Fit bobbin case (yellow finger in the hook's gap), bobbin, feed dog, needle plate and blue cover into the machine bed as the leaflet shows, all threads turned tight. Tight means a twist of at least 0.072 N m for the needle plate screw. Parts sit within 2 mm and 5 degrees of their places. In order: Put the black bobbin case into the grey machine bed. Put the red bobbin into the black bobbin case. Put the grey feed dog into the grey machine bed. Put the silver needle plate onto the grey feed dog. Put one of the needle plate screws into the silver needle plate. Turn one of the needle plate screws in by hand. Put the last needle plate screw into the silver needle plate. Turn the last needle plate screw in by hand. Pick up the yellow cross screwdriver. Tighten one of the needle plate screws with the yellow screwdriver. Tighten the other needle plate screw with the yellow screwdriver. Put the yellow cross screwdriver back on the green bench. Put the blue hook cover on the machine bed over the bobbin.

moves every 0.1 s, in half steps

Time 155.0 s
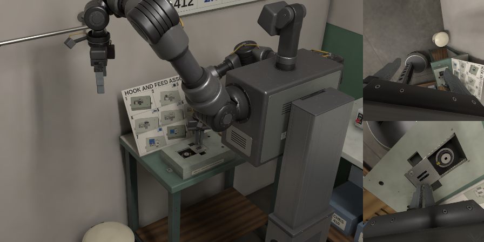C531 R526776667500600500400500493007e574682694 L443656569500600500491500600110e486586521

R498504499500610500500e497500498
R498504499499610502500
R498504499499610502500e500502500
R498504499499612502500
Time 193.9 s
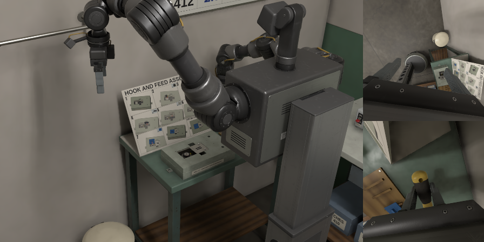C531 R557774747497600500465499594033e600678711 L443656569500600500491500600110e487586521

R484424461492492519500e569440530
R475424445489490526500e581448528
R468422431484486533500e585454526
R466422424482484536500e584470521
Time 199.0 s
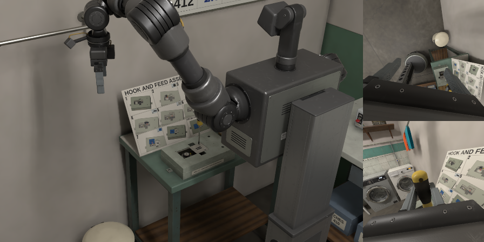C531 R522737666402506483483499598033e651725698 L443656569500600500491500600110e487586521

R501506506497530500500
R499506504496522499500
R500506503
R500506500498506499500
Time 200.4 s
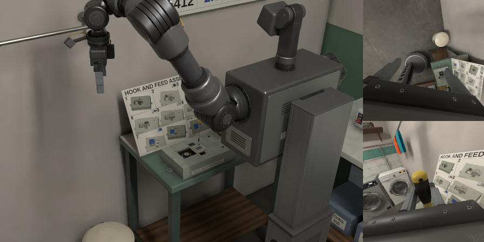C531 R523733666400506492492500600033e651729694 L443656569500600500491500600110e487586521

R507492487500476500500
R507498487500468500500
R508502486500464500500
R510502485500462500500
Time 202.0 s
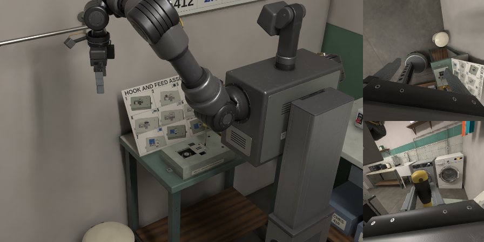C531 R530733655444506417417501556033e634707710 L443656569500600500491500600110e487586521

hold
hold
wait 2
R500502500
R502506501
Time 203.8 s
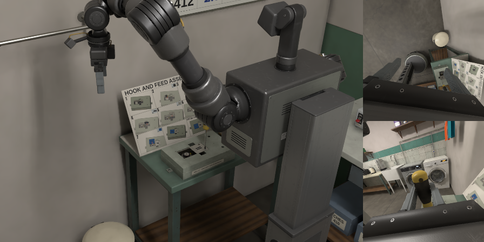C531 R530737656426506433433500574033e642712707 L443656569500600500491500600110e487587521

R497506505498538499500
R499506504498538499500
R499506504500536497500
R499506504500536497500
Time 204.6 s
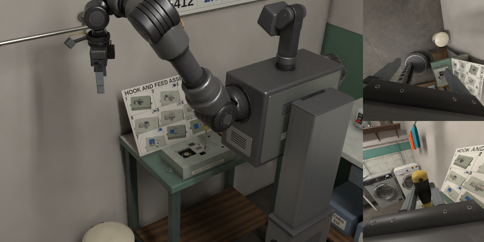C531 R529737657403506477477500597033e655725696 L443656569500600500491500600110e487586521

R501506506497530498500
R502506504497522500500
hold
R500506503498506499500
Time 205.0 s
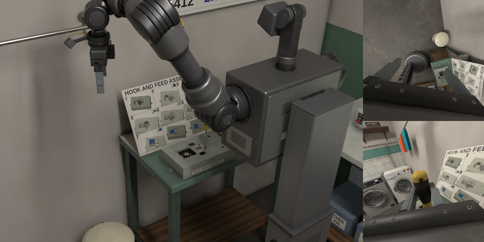C531 R529737658401505489489500599033e656731690 L443656569500600500491500600110e487586521

R499506502
hold
hold
R500500500
R500494500
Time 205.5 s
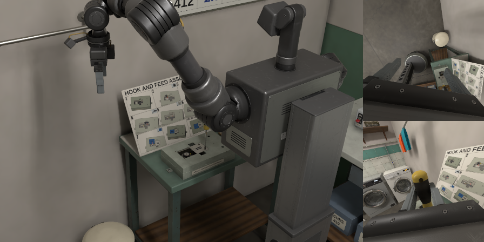C531 R529737658401505489489500599033e656731691 L443656569500600500491500600110e487586521

R500480500
R503466502498502499500
R507452510498502496500
R516450519503500490500
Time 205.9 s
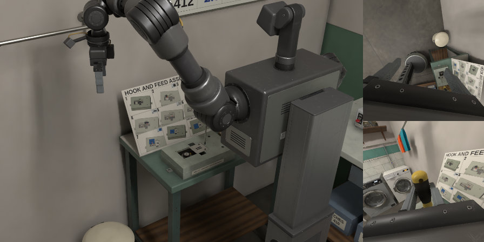C531 R530731659401508490490501600033e656729693 L443656570500600500491500600110e487586521

R530486534504494473500e515416562
R539504552506492460500e519382577
R549520572507490449500
R559528582507490441500
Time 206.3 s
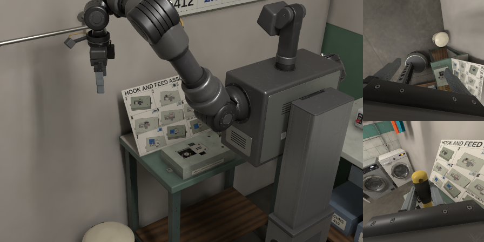C531 R538732670408536485485501599033e660708706 L443656570500600500491500600110e487586521

R565532588510490438500
R565534591513490438500
R556540590512492442500
R544546590510494448500
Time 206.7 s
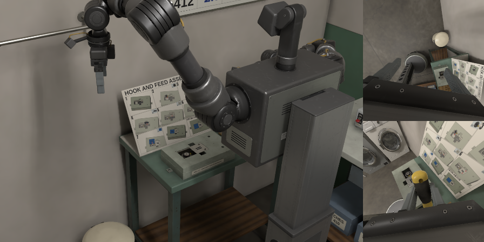C531 R550739688430570484479500598032e659685714 L443656569500600500491500600110e487586521

R528554591510494455500
R518562592508494461500e445472515
R512566593508494464500
R511564591510494465500
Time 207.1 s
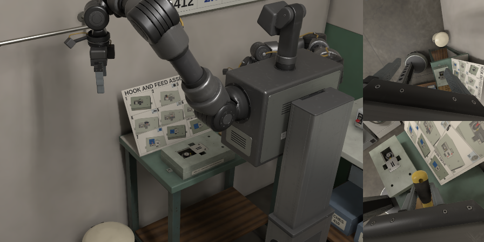C531 R553751706451586486474501597032e649679717 L443656569500600500491500600110e487586521

R509564590510494468500
R510564589510496468500
R509564590510496468500
R509562590510496468500
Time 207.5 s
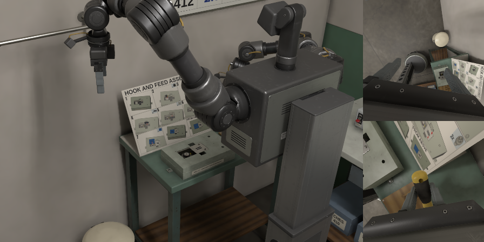C531 R555764725471595490471501596032e634679718 L443656569500600500491500600110e487586521

R509562590512494467500
R509562590513494468500
R508562582513496472500
R508562572510496475500
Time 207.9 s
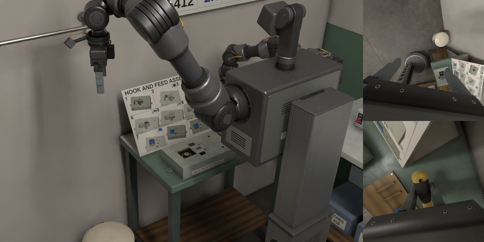C531 R557776742492600496467501595032e612681715 L443656569500600500491500600110e487586521

R506558553508496481500
R504556535508498486500
R503550520
R501542506
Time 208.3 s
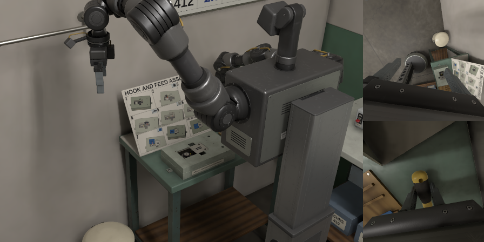C531 R557787748500600500466500594032e594690706 L443656569500600500491500600110e487586521

R502530501e481524482
R500520500e487516488
R500512500e491512491
R500508500e495508494
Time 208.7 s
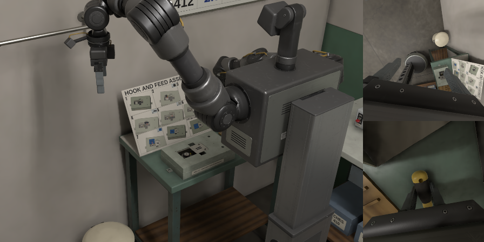C531 R557791748500600500466500594032e591694703 L443656569500600500491500600110e487586521

hold
hold
hold
R500500500500500500515
hold
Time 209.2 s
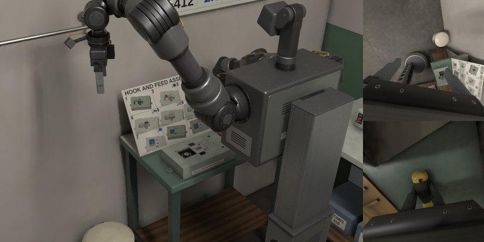C531 R557791748500600500466500594032e590694702 L443656569500600500491500600110e487586521

hold
hold
hold
hold
R500494500
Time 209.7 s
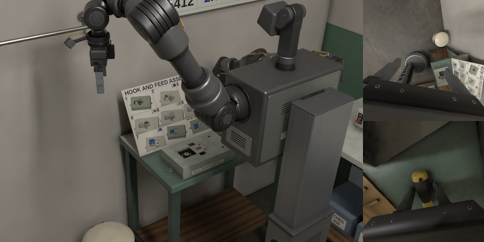C531 R557791748500600500466500594047e590694702 L443656569500600500491500600110e487586521

R501484498
R504466498
R511454495500498500492
R526450484500494500500
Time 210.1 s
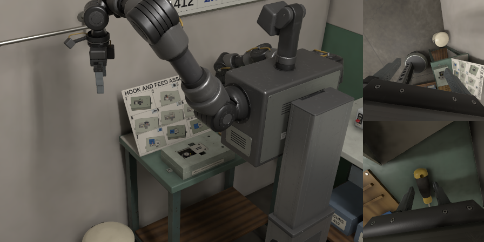C531 R558786748500600501466500594047e596688707 L443656569500600500491500600110e487586521

R545456468500488500500
R565464453499484502500
R582472441497480500500
R595480433498478499500
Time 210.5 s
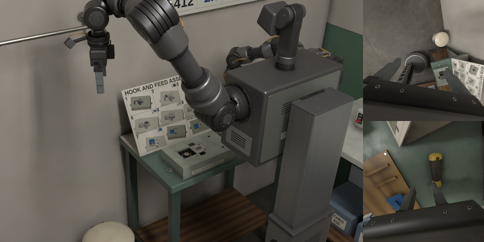C531 R570778740500600501456499590039e619681716 L443656569500600500491500600110e487586521

R595484433498478499500e618478513
R588488435497480500500e600480508
R578494443497482500500
R557504457498486499500
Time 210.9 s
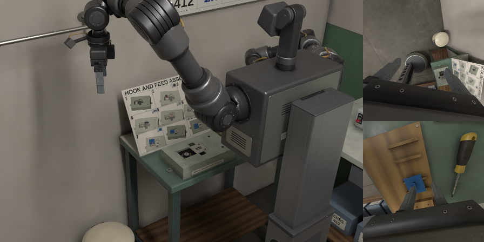C531 R588775727500600501444499583039e641677718 L443656569500600500491500600110e487587521

R536510474498490499500
R518514486
R506512495
hold
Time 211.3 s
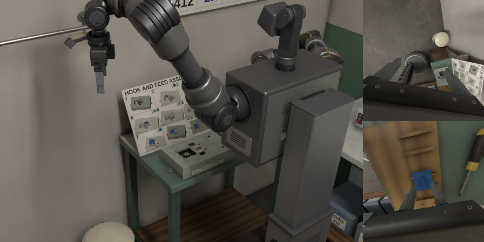C531 R592777723500600500440500580039e645678718 L443656569500600500491500600110e487587521

hold
hold
R503510500500500500480
R501518498
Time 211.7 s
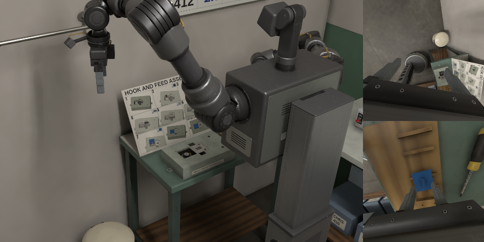C531 R593778723500600500440500580037e645678718 L443656569500600500491500600110e487587521

R500530500
R499536502
R502536501
R503526500
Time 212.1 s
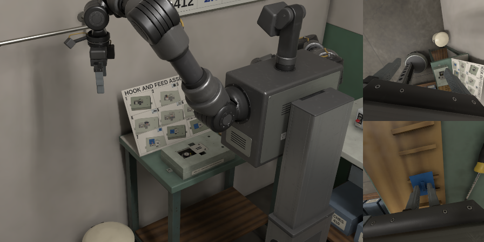C531 R593785723500600500440500580019e644683717 L443656569500600500491500600110e487587521

R501516498
R500510500
hold
R500502500
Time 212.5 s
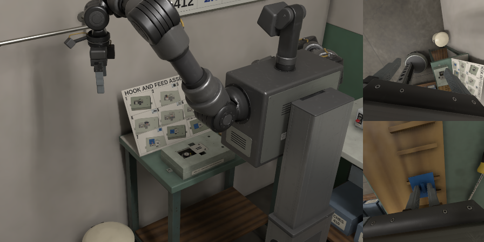C531 R593787723500600500440500580019e643684717 L443656569500600500491500600110e487587521

hold
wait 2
R500498500500500500496
hold
hold
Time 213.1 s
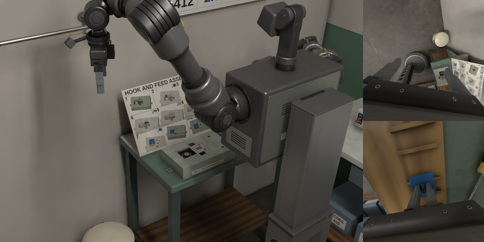C531 R593787723500600500440500580015e643684717 L443656569500600500491500600110e487587521

R500500500500500500496
hold
R500500500500500500497
hold
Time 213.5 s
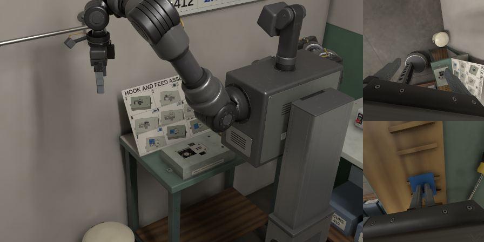C531 R593787723500600500440500580008e643684717 L443656569500600500491500600110e487587521

R500500500500500500497
hold
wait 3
R500494500
R500484497
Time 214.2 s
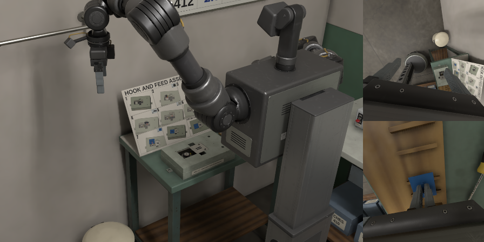C531 R593787723500600500440500580007e644684717 L443656569500600500491500600110e487587521

R498470496
R495462494
R482458484
R467458471
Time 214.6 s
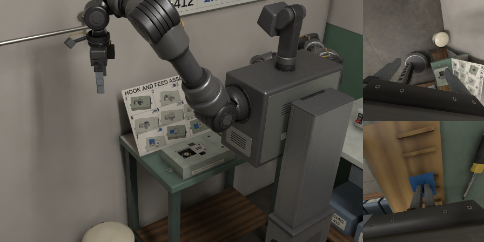C531 R592781722500600500440500580007e644680718 L443656569500600500491500600110e487587521

R447466454e455484505
R431478438e432490503
R421486429500502500500
R415490422
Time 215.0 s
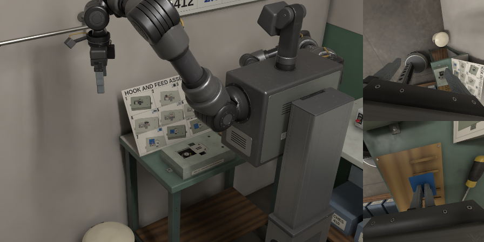C531 R581774712500600500440500580007e632678718 L443656569500600500491500600110e487586521

R414492424
R413492423e398502484
R415494422498502499500e390484478
R417492423e392484472
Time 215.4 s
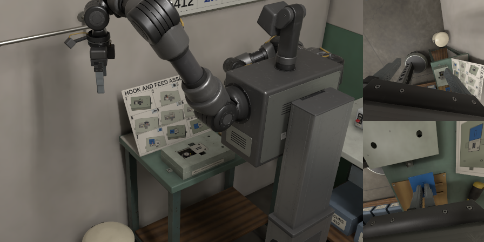C531 R563773697500600501441499581007e612678715 L443656569500600500491500600110e487586521

R416492425e397494466
R416492425e403500460
R416494425e399486452
R416494425e399484445
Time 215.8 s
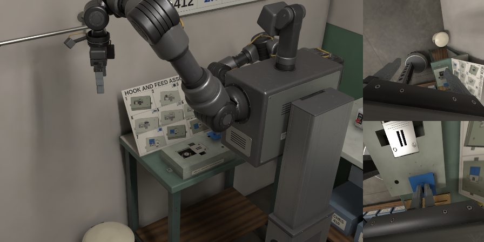C531 R544771679500600500442500581007e591677707 L443656569500600500491500600110e487586521

R416494425500502500500e405492440
R415494422
R417494423
R418494426
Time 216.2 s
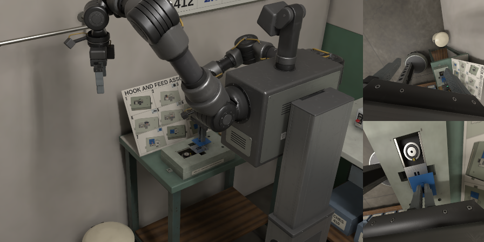C531 R529770666501600500442500582007e572676694 L443656569500600500491500600110e487586521

R428496436500502503500
R441502445
R459508461
R475512477
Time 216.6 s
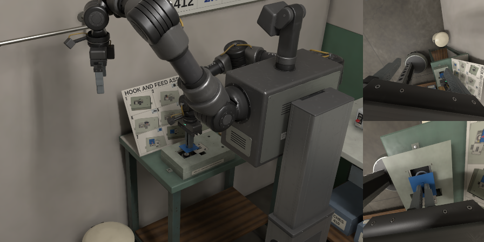C531 R514771652500600500443500582007e561678681 L443656569500600500491500600110e487586521

R487514491
R497514498
R502510501
R502508501
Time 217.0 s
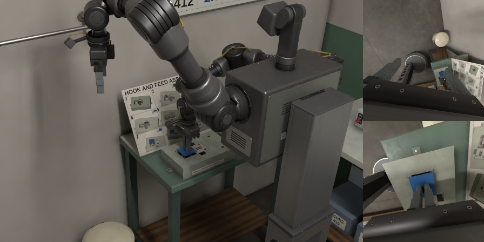C531 R512773651500600500443500582007e560680679 L443656569500600500491500600110e487586521

hold
hold
hold
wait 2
R500502500
